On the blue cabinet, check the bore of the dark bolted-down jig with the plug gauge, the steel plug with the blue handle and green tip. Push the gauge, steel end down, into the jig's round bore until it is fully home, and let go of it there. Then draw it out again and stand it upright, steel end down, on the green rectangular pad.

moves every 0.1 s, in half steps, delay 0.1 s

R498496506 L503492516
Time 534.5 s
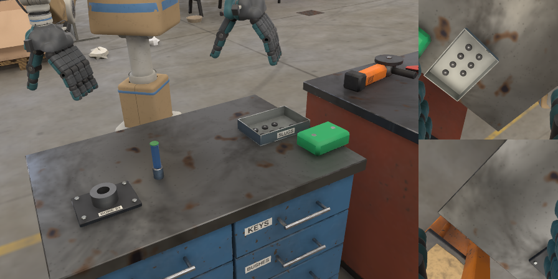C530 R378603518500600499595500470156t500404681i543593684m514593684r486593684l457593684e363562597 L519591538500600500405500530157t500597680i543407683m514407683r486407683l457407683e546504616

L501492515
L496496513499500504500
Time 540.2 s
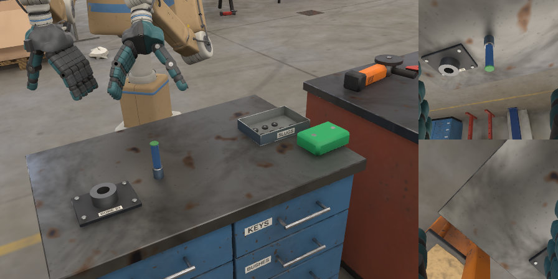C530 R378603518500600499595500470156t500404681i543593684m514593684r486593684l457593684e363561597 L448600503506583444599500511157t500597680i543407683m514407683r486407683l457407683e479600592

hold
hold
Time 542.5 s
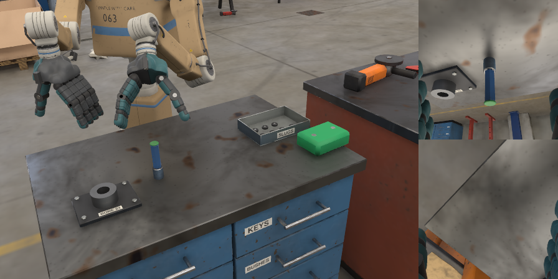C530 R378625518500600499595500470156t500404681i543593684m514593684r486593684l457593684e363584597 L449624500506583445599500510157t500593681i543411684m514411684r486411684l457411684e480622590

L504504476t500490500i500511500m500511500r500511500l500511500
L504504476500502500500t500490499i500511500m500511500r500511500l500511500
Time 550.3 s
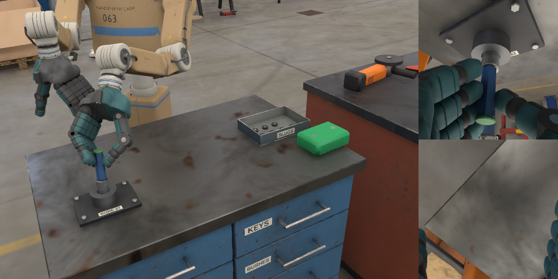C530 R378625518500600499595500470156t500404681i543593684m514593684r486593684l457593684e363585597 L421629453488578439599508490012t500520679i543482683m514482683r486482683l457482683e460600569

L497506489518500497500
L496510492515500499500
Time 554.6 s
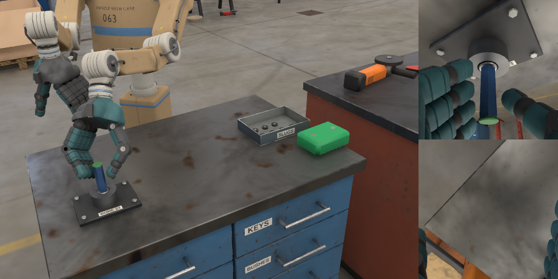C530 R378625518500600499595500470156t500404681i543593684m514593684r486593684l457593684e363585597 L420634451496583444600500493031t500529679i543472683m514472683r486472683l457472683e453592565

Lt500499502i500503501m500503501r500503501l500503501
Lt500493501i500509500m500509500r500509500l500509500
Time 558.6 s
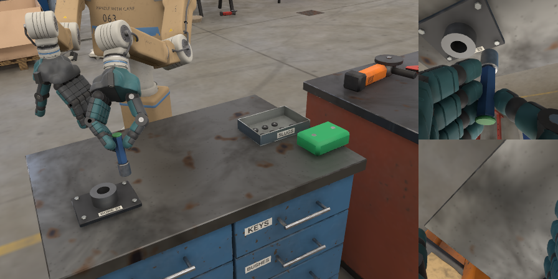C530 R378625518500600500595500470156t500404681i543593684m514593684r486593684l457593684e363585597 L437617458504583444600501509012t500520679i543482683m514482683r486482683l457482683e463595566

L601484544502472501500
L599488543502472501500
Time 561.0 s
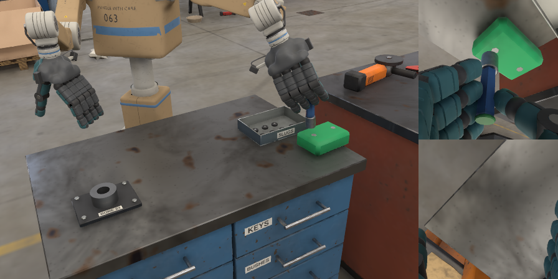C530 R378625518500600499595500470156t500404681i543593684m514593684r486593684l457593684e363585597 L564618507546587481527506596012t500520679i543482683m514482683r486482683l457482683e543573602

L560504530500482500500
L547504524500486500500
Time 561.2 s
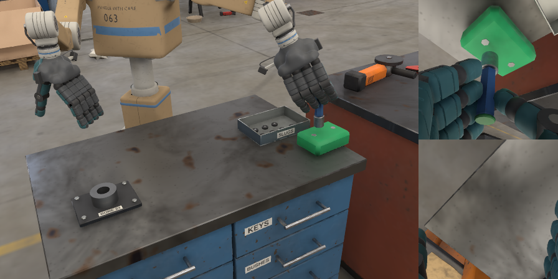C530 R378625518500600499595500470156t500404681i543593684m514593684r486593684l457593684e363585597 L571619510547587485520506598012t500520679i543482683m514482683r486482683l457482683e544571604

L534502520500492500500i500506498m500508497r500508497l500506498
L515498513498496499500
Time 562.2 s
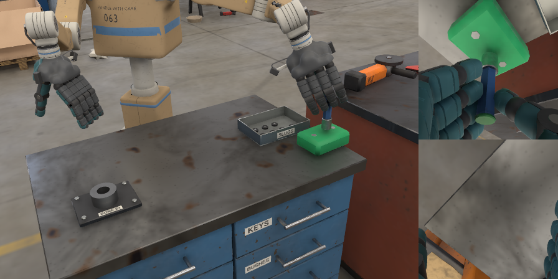C530 R378625518500600499595500470156t500404681i543593684m514593684r486593684l457593684e363585597 L577623512540591490512506599012t500520679i543483683m514483683r486482683l457483683e544570603

L498508506
hold
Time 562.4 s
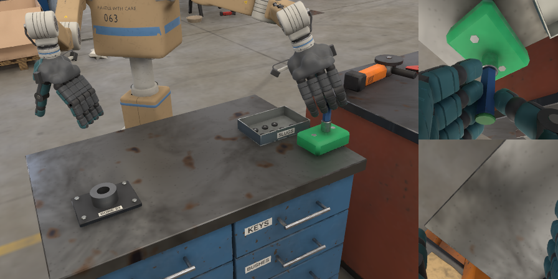C530 R378625518500600499595500470156t500404681i543593684m514593684r486593684l457593684e363585597 L577625512540591490512506599012t500520679i543483683m514483683r486483683l457483683e544571603

L498496506
hold
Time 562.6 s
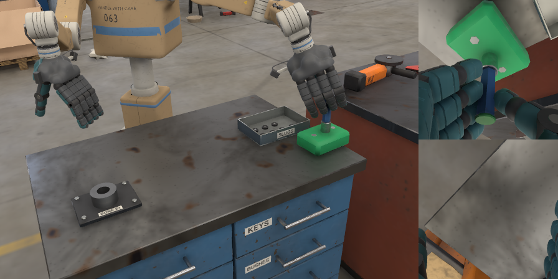C530 R378625518500600499595500470156t500404681i543593684m514593684r486593684l457593684e363585597 L577625512540591489512506599012t500520679i543483683m514483683r486483683l457483683e543571603

hold
Lt500490497i500504499m500506498r500506498l500504499
L498492506t500497499i500501499m500502499r500502499l500501499
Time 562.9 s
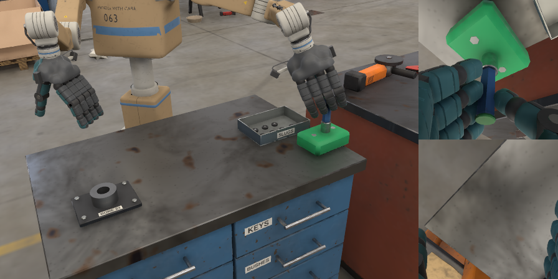C530 R378625518500600499595500470156t500404681i543593684m514593684r486593684l457593684e363585597 L577625512540591489512506599012t500520679i543483683m514483683r486483683l457483683e543571603

Lt500501500i500499500m500499500r500499500l500499500
Lt500501500i500499500m500498500r500498500l500499500
Lt500502500i500498500m500498500r500498500l500498500
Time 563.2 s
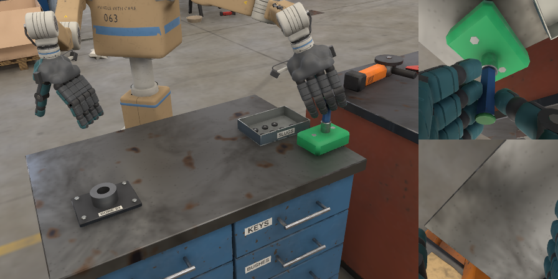C530 R378625518500600499595500470156t500404681i543593684m514593684r486593684l457593684e363585597 L577625512540591490512506599014t500521679i543481683m514481683r486481683l457481683e543571603

Lt500502500i500498500m500498500r500498500l500498500
Lt500506500i500494500m500494500r500494500l500495500
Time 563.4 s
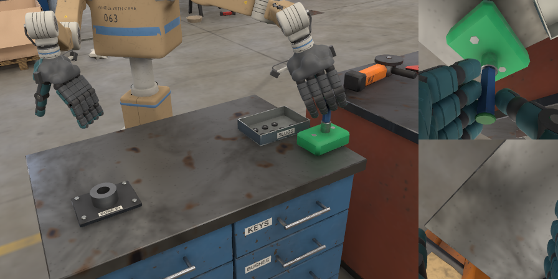C530 R378625518500600499595500470156t500404681i543593684m514593684r486593684l457593684e363585597 L577625512540591490512506599017t500522680i543480683m514480683r486480683l457480683e544571603

Lt500514500i500489500m500489500r500489500l500489500
Lt500514500i500488500m500487500r500484500l500488500
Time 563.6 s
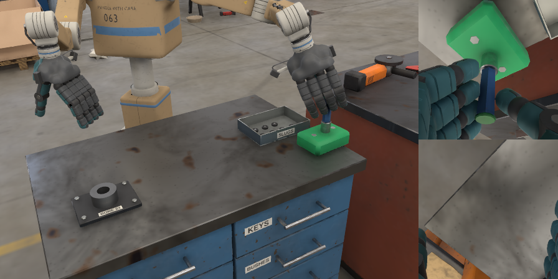C530 R378625518500600499595500470156t500404681i543593684m514593684r486593684l457593684e363585597 L577625512540591490512506599022t500525680i543477683m514477683r486477683l457477683e544571603

Li500491500r500490500l500491500
Lt500506500
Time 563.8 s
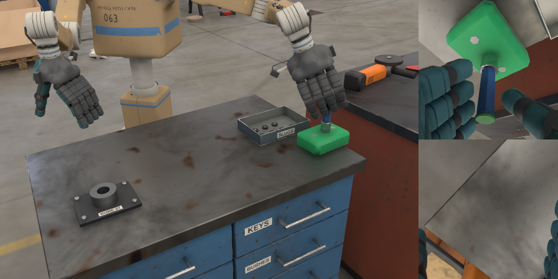C530 R378625518500600499595500470156t500404681i543593684m514593684r486593684l457593684e363585597 L577625512540591490512506599041t500534680i543468683m514468683r486468683l457468683e544571603

hold
hold
L498492506t500504500i500497500m500497500r500497500l500497500
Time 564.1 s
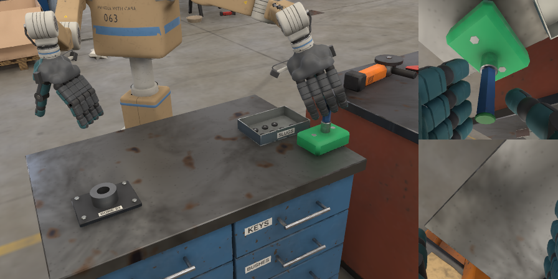C530 R378625518500600499595500470156t500404681i543593684m514593684r486593684l457593684e363585597 L577625512540591490512506599045t500536680i543466683m514466683r486466683l457466683e544571603

L489486507t500509500i500491500m500491500r500491500l500491500
L477476507t500515500i500486500m500486500r500486500l500486500
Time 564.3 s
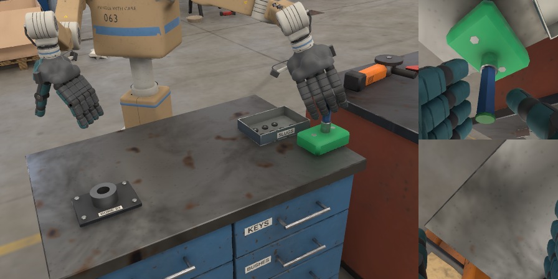C530 R378625518500600499595500470156t500404681i543593684m514593684r486593684l457593684e363585597 L577624512540591490512506599048t500538680i543465683m514465683r486465683l457465683e544571603

L459464510
L446456510
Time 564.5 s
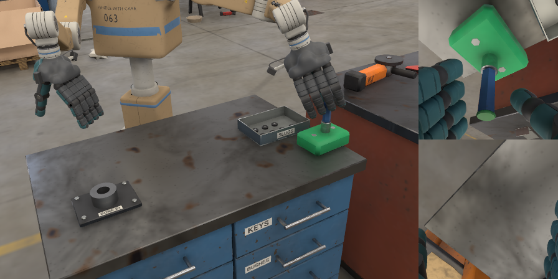C530 R378625518500600499595500470156t500404681i543593684m514593684r486593684l457593684e363585597 L574622513540591489512506599063t500545680i543456683m514456683r486456683l457456683e544570604

L439450511
L439446511
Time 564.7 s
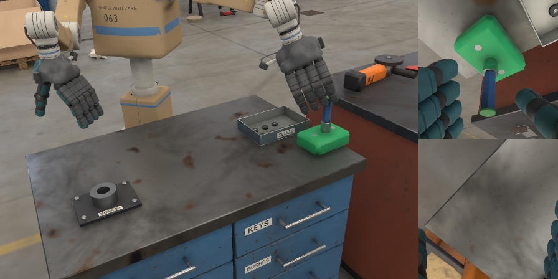C530 R378625518500600499595500470156t500404681i543593684m514593684r486593684l457593684e363585597 L568617513541591489512506599072t500550680i543452683m514452683r486452683l457452683e545568604

L439448511
L444452511
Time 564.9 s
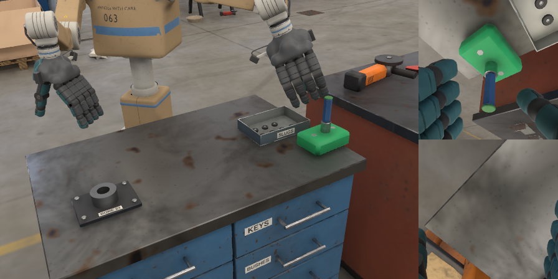C530 R378625518500600499595500470156t500404681i543593684m514593684r486593684l457593684e363585597 L561612514541591489512507599073t500551680i543452683m514452683r486452683l457452683e545566604

L454460510
L470472509501498503500
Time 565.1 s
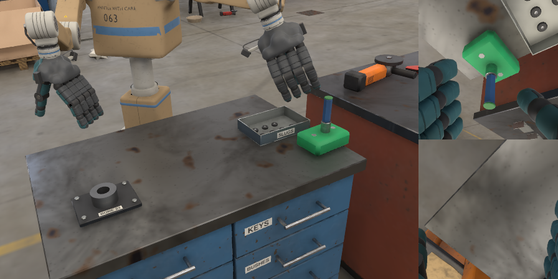C530 R378625518500600499595500470156t500404681i543593684m514593684r486593684l457593684e363584597 L555608515541591489512507599074t500551680i543452683m514452683r486452683l457452683e545565603

L485484508
L494492504
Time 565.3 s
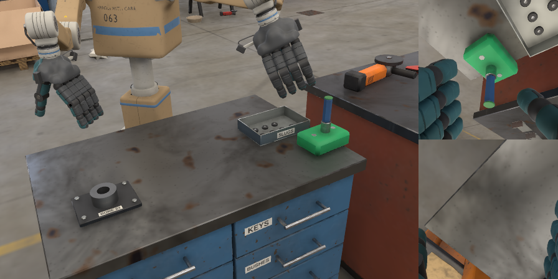C530 R378625518500600499595500470156t500404681i543593684m514593684r486593684l457593684e363584597 L553605515540591489512506599074t500551680i543452683m514452683r486452683l457452683e544564602

hold
hold
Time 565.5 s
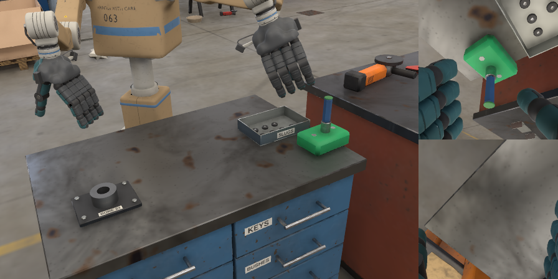C530 R378625518500600499595500470156t500404681i543593684m514593684r486593684l457593684e363584597 L552605515540591490511506599074t500551680i543452683m514452683r486452683l457452683e544564602

hold
hold
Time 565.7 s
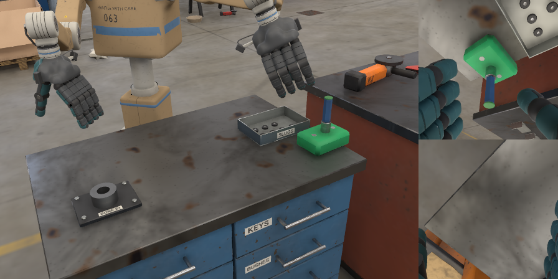C530 R378625518500600499595500470156t500404681i543593684m514593684r486593684l457593684e363585597 L552605515540591490511506599074t500551680i543452683m514452683r486452683l457452683e544564602

hold
hold
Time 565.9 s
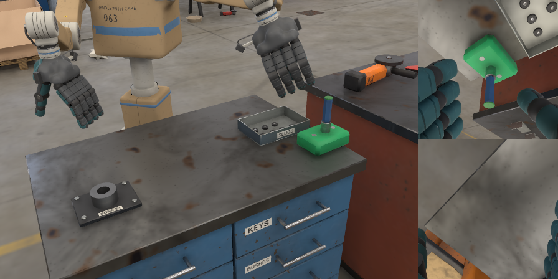C530 R378625518500600499595500470156t500404681i543593684m514593684r486593684l457593684e363585597 L552605515540591490511506599074t500551680i543452683m514452683r486452683l457452683e544564602

hold
hold
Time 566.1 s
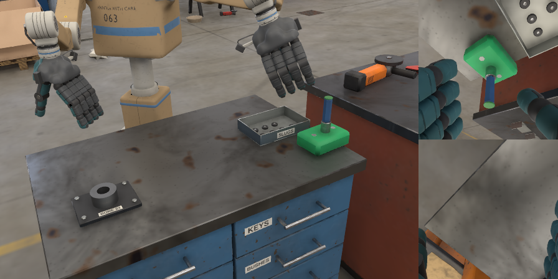C530 R378625518500600499595500470156t500404681i543593684m514593684r486593684l457593684e363585597 L552605515540591490511506599074t500551680i543452683m514452683r486452683l457452683e544564602

hold
hold
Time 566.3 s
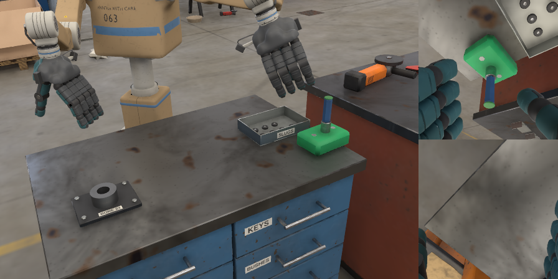C530 R378625518500600499595500470156t500404681i543593684m514593684r486593684l457593684e363585597 L552605515540591490511506599074t500551680i543452683m514452683r486452683l457452683e544564602

done
